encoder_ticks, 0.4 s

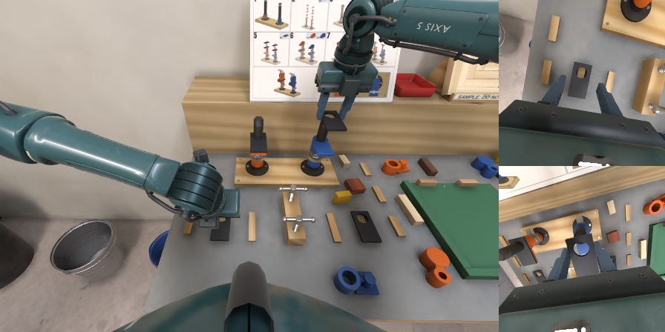R joints 111 32 -108 74 -75 84 40, 576 -205 226, 12 0 -99, -1 -100 0, 45. L joints 96 28 -110 128 -122 78 106, 386 72 80, 42 -1 -91, -2 -100 0, 58. Torso joints 362. Base. Head 0 44. Camera 111 0 494, 72 0 -69, 0 -100 0
3313,2414,821,2888,1190,3005,2500,45,3140,2369,793,3509,663,2940,3249,58,362,0,0,2048,2047,2548

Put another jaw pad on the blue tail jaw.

3292,2388,816,2841,1183,2995,2485,37,3111,2364,763,3453,625,2898,3225,58,363,0,0,2048,2047,2548
